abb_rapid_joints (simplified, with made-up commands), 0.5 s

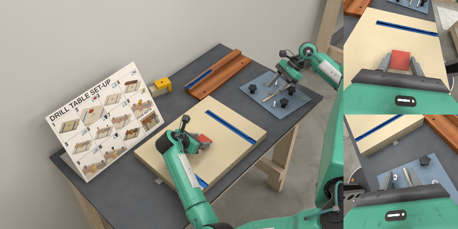R joints -26 33 48 124 -97 92 -48, 360 -483 906, 49 46 -74, 69 -72 0, 46. L joints 49 6 -51 73 -92 81 -66, 570 -134 876, -34 -72 -61, -91 42 1, 55. Torso joints 633. Base. Camera 251 758 2013, 31 -62 -72, -93 -37 -7
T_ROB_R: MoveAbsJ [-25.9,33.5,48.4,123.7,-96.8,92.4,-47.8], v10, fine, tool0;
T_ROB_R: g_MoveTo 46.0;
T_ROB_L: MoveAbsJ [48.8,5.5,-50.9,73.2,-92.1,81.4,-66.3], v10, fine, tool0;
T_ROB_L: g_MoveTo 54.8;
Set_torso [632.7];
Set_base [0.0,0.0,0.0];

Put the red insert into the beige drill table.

T_ROB_L: MoveAbsJ [48.6,5.5,-51.0,72.7,-92.2,81.2,-66.9], v20, fine, tool0;
T_ROB_L: g_MoveTo 45.0;
Set_base [0.0,0.1,0.0];
